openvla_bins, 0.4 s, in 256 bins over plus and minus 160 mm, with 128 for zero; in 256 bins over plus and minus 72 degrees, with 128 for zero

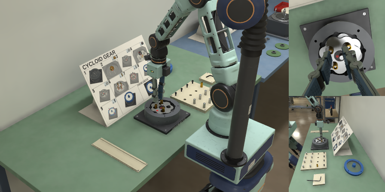R 62 3 1767, 0 84 55, 62 -43 66, 25. Base. Camera 1064, 0 -84 -55

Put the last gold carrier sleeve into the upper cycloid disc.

183 91 171 128 128 128 46 128 128 128
